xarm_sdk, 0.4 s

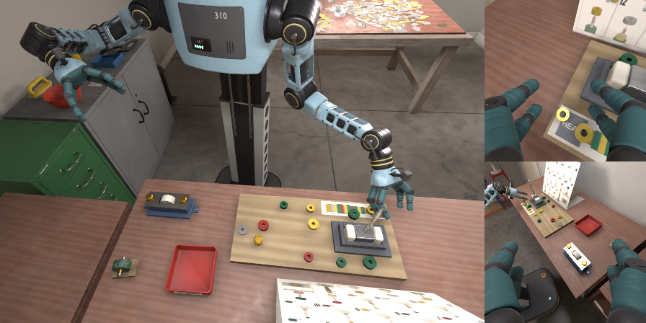R 388 -236 384, 24 80 -55, 92 -37 -12, 112, tips 19 -66 131, 19 66 131, -19 66 131, -19 -66 131. L 288 619 78, 58 45 -68, 62 -79 0, 62, tips 19 39 131, 19 -40 131, -19 -40 131, -19 40 131. Base. Camera 784 346 775, -59 -26 -76, -34 94 -6
right.set_servo_cartesian([388.1, -236.0, 383.5, -167.3, -55.5, 57.7])
right.set_gripper_position(850)
right.move_thumb(18.6, -65.8, 131.2)
right.move_index(18.6, 65.7, 131.2)
right.move_middle(-18.6, 65.7, 131.2)
right.move_ring(-18.6, -65.7, 131.2)
left.set_servo_cartesian([288.0, 619.2, 78.4, -179.8, -47.1, 37.9])
left.set_gripper_position(475)
left.move_thumb(18.6, 38.8, 131.5)
left.move_index(18.6, -39.9, 131.3)
left.move_middle(-18.6, -39.8, 131.3)
left.move_ring(-18.6, 39.9, 131.3)
base.move(0.0, 0.0, 0.0)

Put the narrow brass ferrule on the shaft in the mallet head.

right.set_servo_cartesian([388.3, -235.9, 383.4, -167.4, -55.4, 57.7])
left.set_servo_cartesian([284.6, 621.0, 47.1, -179.6, -47.1, 37.9])
left.set_gripper_position(205)
left.move_thumb(18.6, 18.9, 131.6)
left.move_index(18.6, -20.5, 131.4)
left.move_middle(-18.6, -20.5, 131.4)
left.move_ring(-18.6, 21.1, 131.4)
base.move(-0.1, 0.1, 0.0)
